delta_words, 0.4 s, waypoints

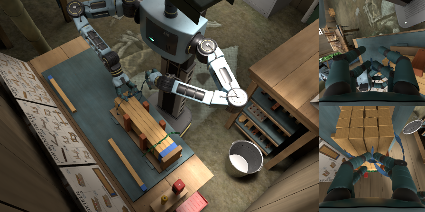R -105 1210 742, 39 75 -53, 80 0 60, 2, tips 19 -7 130, 19 11 129, -19 39 132, -19 -19 131. L 10 1123 804, -33 70 63, 25 71 -66, 26, tips 18 21 131, 19 -21 131, -19 -8 127, -19 8 128. Base. Camera 1414, 4 87 50, 100 -5 0

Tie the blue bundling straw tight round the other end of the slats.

R right 3 up 13 near 3 tipaway 24 ccw 3 tipleft 2 close 1t500503499i500496499m500505499r500500500 L right 6 down 24 close 1i500500500m500513493r500487493 B500500500
